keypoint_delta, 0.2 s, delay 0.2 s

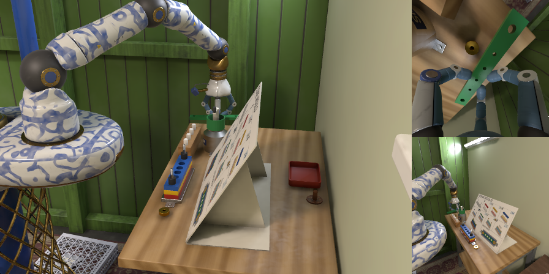R 45 622 1502, 2 100 -1, 8 0 100, 27, tips 0 -25 132, 17 11 131, -16 11 131. Base. Camera 669, 0 42 91, 100 0 0

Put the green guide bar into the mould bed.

R434441448523498507499501475t500506498i498495498m501494498 B500500500
